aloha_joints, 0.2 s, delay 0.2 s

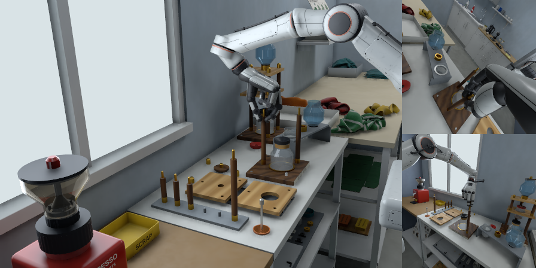R joints 7 45 61 -70 133 98, 629 -169 208, 0 -1 -100, -89 -45 1, 5, tips 14 52 175, 34 77 177, 8 80 178, -15 61 80, -31 60 72. Torso joints 531. Base. Camera 121 1099 593, 50 -81 -31, -86 -51 -5
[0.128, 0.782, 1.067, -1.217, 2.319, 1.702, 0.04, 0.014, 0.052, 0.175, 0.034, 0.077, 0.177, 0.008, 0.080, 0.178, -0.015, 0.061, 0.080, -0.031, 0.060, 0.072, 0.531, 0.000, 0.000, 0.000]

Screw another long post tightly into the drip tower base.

[0.130, 0.772, 1.047, -1.248, 2.369, 1.653, 0.09, 0.014, 0.048, 0.176, 0.033, 0.081, 0.178, 0.008, 0.084, 0.178, -0.015, 0.062, 0.079, -0.031, 0.060, 0.072, 0.531, 0.000, 0.000, 0.000]
